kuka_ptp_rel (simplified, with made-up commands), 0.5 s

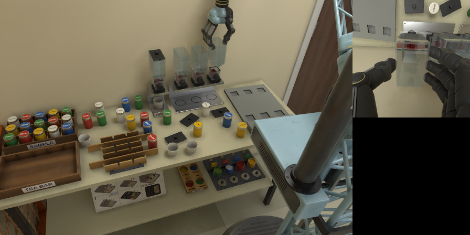R joints 19 50 51 86 -41 65 -56, 795 151 351, 0 -1 -100, -11 99 -1, 53, tips 0 -39 176, 30 37 178, 0 37 178, -30 37 178. Torso joints 608. Base. Camera -402 600 962, 73 -15 -66, -19 -98 1

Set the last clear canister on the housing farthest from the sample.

PTP_REL {A1 0.14, A2 0.69, A3 -0.27, A4 0.55, A5 -0.35, A6 -1.28, A7 -0.35}
GRIP(38.5)
